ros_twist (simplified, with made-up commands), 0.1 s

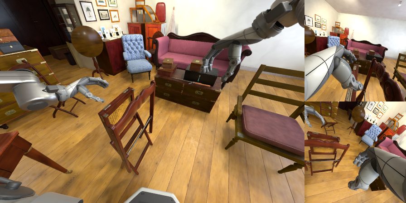R 519 -161 984, -7 5 -100, 82 57 -3, 62, tips 12 12 134, 25 90 135, 6 90 135, -11 91 131. L 513 316 855, 34 -72 -61, -93 -18 -31, 79, tips 11 -3 134, 25 -98 135, 6 -99 135, -11 -99 131. Base. Head 9 41. Camera 136 12 1152, 75 11 -66, 15 -99 0

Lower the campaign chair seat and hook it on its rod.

right_twist: {linear: {x: -0.008, y: 0.195, z: -0.058}, angular: {x: 0.06, y: 0.06, z: 0.39}}
right_gripper: {position: 0.062}
right_thumb: {thumb_x: 0.000, thumb_y: 0.000, thumb_z: 0.000}
right_index: {index_x: 0.000, index_y: 0.000, index_z: 0.000}
right_middle: {middle_x: 0.000, middle_y: 0.000, middle_z: 0.000}
right_ring: {ring_x: 0.000, ring_y: 0.000, ring_z: 0.000}
left_twist: {linear: {x: -0.018, y: 0.217, z: -0.113}, angular: {x: -0.53, y: -0.23, z: -0.04}}
left_gripper: {position: 0.079}
left_thumb: {thumb_x: 0.000, thumb_y: 0.000, thumb_z: 0.000}
left_index: {index_x: 0.000, index_y: 0.000, index_z: 0.000}
left_middle: {middle_x: 0.000, middle_y: 0.000, middle_z: 0.000}
left_ring: {ring_x: 0.000, ring_y: 0.000, ring_z: 0.000}
cmd_vel: {linear: {x: 0.000, y: 0.000}, angular: {z: 0.00}}
head: {pan: 0.00, tilt: 0.00}
